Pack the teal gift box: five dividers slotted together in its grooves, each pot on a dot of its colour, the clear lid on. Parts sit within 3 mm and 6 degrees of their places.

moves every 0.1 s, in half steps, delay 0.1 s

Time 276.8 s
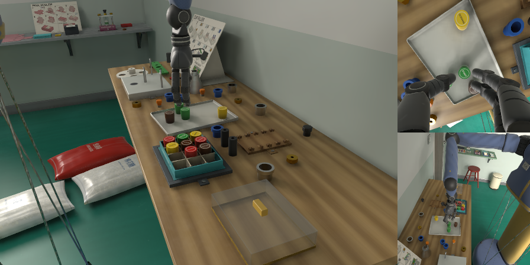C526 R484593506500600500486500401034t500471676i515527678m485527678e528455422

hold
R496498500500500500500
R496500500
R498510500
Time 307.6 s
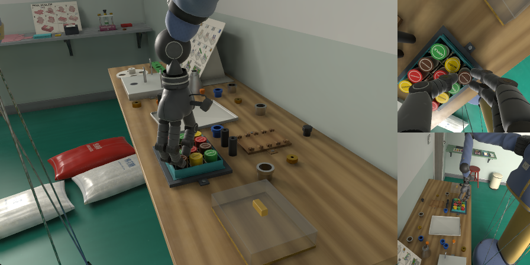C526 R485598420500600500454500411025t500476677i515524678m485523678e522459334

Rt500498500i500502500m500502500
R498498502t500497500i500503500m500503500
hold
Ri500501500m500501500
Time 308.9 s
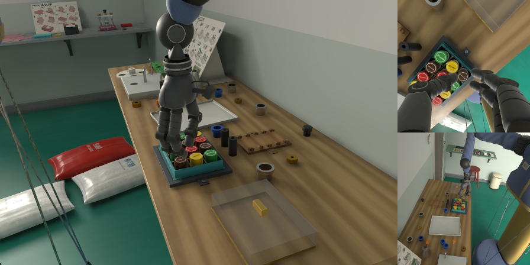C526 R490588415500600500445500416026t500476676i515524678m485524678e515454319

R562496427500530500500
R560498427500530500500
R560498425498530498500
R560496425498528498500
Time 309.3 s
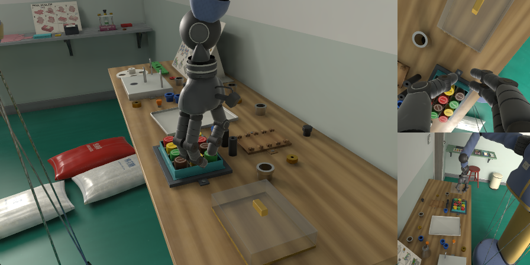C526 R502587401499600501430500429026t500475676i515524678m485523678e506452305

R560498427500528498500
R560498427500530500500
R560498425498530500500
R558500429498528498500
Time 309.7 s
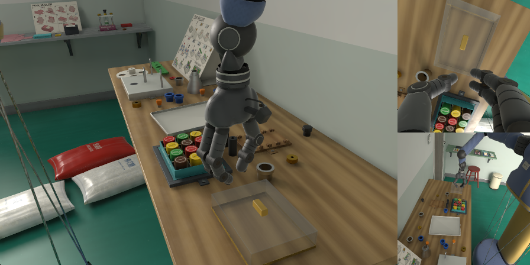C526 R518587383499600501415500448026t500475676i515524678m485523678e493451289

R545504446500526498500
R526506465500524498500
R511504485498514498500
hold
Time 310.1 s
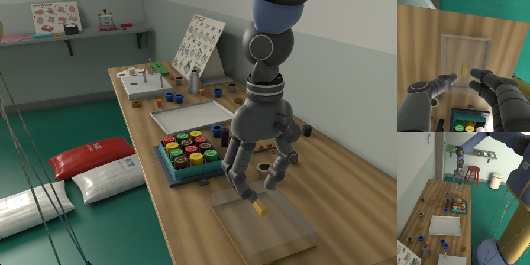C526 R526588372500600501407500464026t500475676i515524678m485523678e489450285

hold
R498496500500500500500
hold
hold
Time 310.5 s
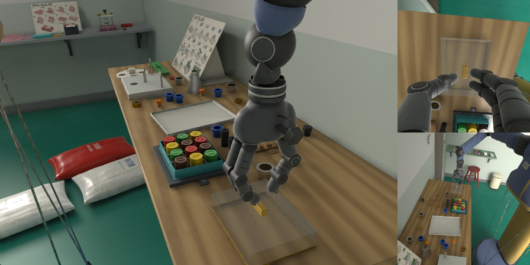C526 R527589372500600500406500465026t500475676i515524678m485523678e489450285

R496510500
R496522498
R498528498
R498528500
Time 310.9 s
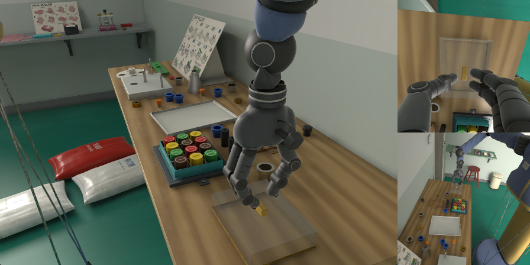C526 R527591372500600500406500465026t500475676i515524678m485523678e490451286

R498520502
R496510500
hold
hold
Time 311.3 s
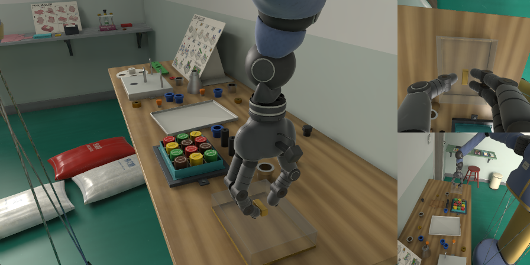C526 R527597371500600500406500465026t500475676i515524678m485523678e491452288

hold
Rt500504500i500496500m500496500
hold
Rt500504500i500495500m500496500
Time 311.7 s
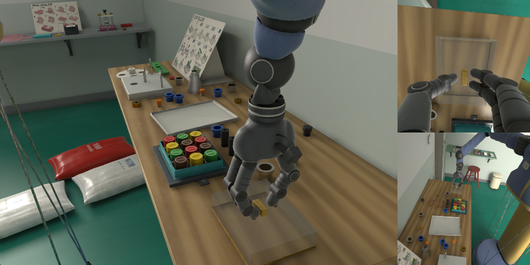C526 R527597371500600500406500465025t500476676i515523678m485523678e491452287

Rt500504500i500495500m500496500
Rt500504500i500495500m500496500
Rt500504500i500495500m500496500
Rt500504500i500495500m500496500
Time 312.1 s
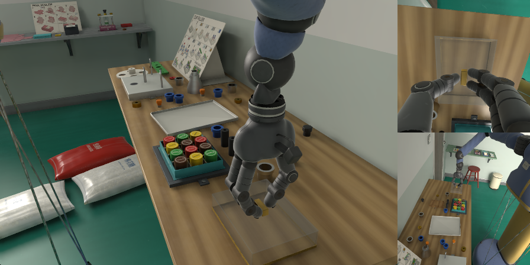C526 R527597371500600500406500465014t500481676i515517678m485517678e491452287

Rt500499500i500501500m500499500
Rt500505498i500496498m500497499
Rt500511496i500492497m500493497
Rt500515494i500489496m500490496
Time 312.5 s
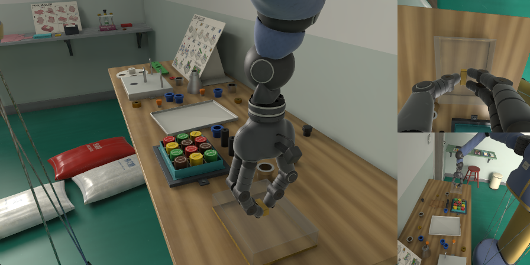C526 R527597371500600500406500465011t500482676i515515678m485516678e491452287

Rm500490496
Ri500489496m500489496
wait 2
R498480502
R498462500
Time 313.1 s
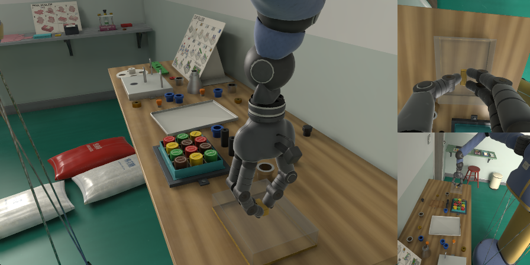C526 R527596371500600500406500465009t500484676i515515678m485515678e491452287

R496444500
R494434506
R485438527
R469454550
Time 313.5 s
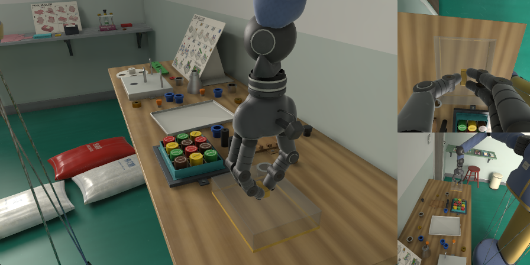C526 R526584372501600500406501465009t500484676i515515678m485515678e488450284

R458474576e542496536
R449488591e557496555
R445494597500502500500e563496567
R443498595e560502571
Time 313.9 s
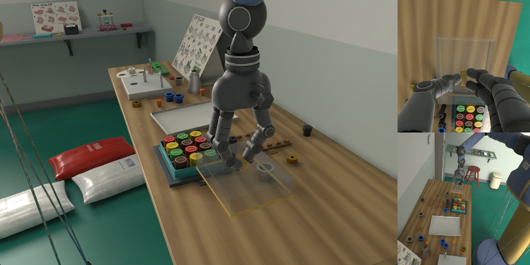C526 R517580389501600500406501466009t500484676i515515678m485515678e496449292

R443496595500502502500e562506577
R443498593e562506583
R445496593e558508587
R443496595502502500500e555506593
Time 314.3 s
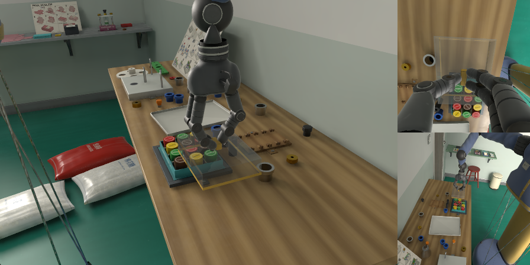C526 R505580410500600500406500467009t500484676i515515678m485515678e510450310

R445498595e553504601
R447498595500502500500
R449500587
R456508572
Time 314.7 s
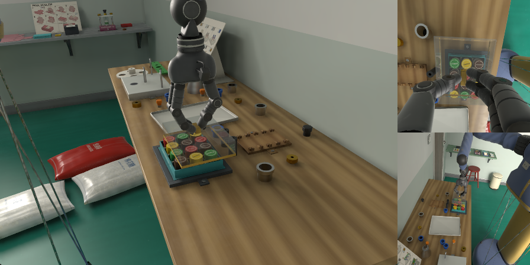C526 R494580430501600500405500468009t500484676i515515678m485515678e523451334

R474516541
R489520511
R496512498
hold
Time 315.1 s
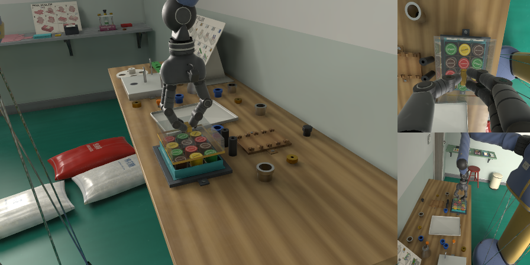C526 R489584437500600499405500468009t500484676i515515678m485515678e527455348

hold
hold
hold
hold
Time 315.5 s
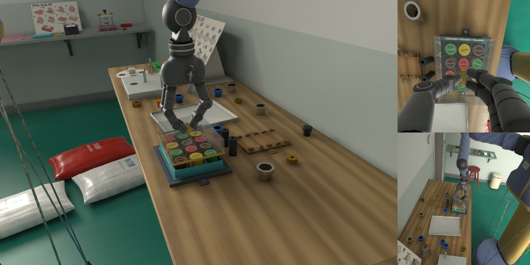C526 R489584438500600500405500468009t500484676i515515678m485515678e527455348

R498500500
R496504500
R496508500
R496508500
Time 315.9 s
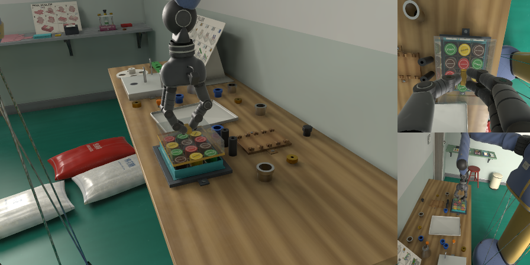C526 R489585438500600500405500468009t500484676i515515678m485515678e527455347

R498508500
R498508500
R498508500e500498498
R496506500e500498496
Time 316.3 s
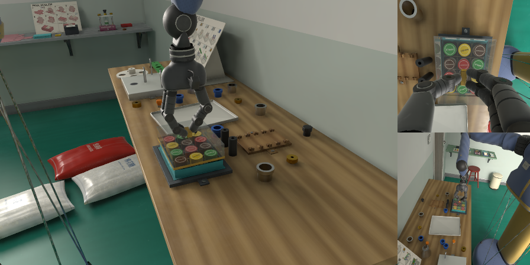C526 R489588437500600500405500468009t500484676i515515678m485515678e527457348

R496504502
R498506502
R498508500
R496508500
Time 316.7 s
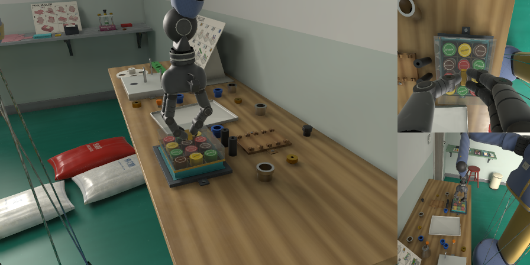C526 R490590437500600500405500468009t500484676i515515678m485515678e527457349

R496508500
R496508500
R498508502
R498508502
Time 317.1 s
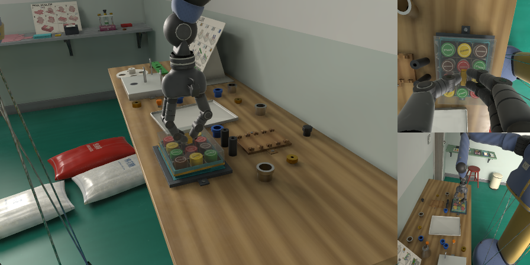C526 R489592437500600500405500468009t500484676i515515678m485515678e527459349

R498508500
R496508500
R496508500
hold
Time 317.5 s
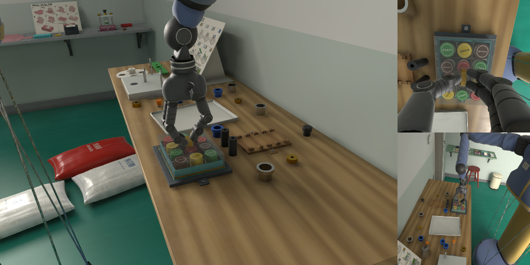C526 R489594437500600500405500468009t500484676i515515678m485515678e527460349

R498496500
hold
hold
R496498502
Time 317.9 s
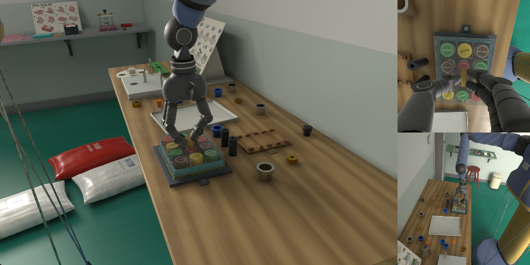C526 R490594437500600500405500468009t500484676i515515678m485515678e527460349

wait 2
Rt500507497i500494498m500494498
Rt500501500i500499500m500499500
Rt500499500i500501500m500501500
Rt500498500i500503500m500503500
Rt500497500i500504500m500504500
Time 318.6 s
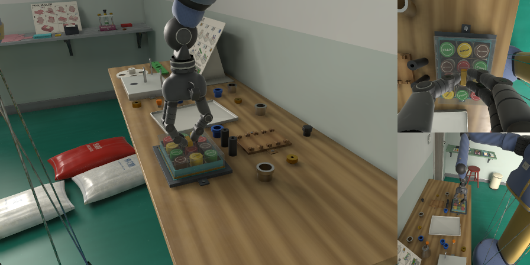C526 R489594437500600500405500468012t500482677i515516678m485516678e527460349

Rt500497500i500504500m500504500
Ri500504500
Rt500498500m500502500
hold
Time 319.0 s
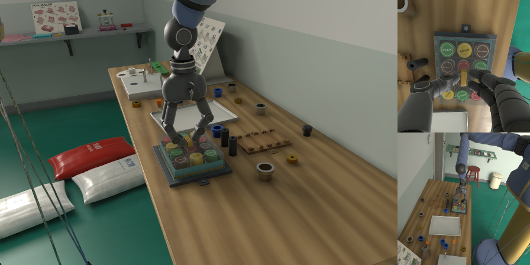C526 R489594437500600500405500468020t500478677i515521678m485521678e527460349

hold
R498490500t500493500i500507500m500507500
R498476500t500485500i500514500m500514500
R496458500t500487500m500513500
R496436500
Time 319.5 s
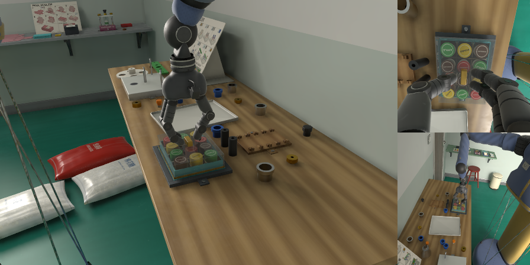C526 R489592437500600500405500468034t500471677i515527678m485527678e527459349

R498422502
R498418500e497452486
R496426500e497458486
R498444502e497470486
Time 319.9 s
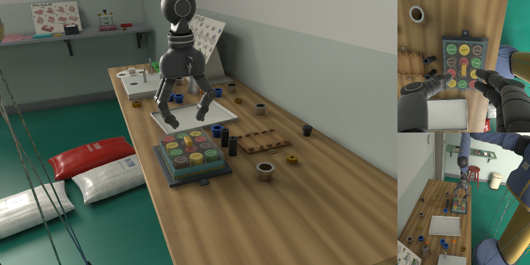C526 R489577437500600500405501468049t500463677i515535678m485535678e527451346

R498466502
hold
hold
R498498500
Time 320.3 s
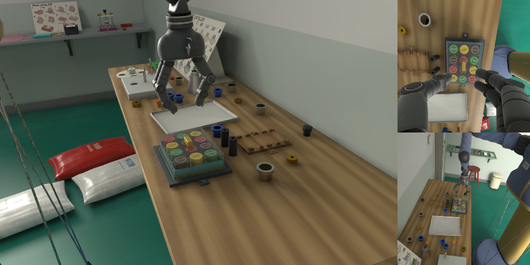C526 R489569437500600500405500468049t500463677i515535678m485535678e527447345

hold
hold
hold
hold
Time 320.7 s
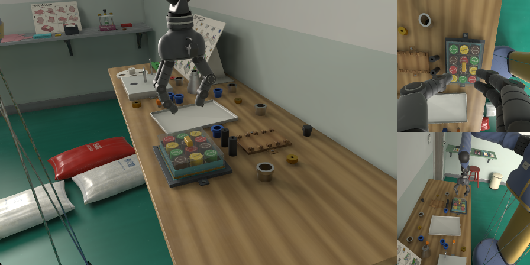C526 R490569437500600500405500468049t500463677i515535678m485535678e527447345

hold
hold
hold
hold
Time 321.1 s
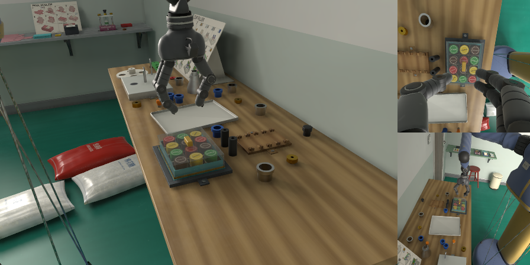C526 R489569437500600500405500468049t500463677i515535678m485535678e527447345

done
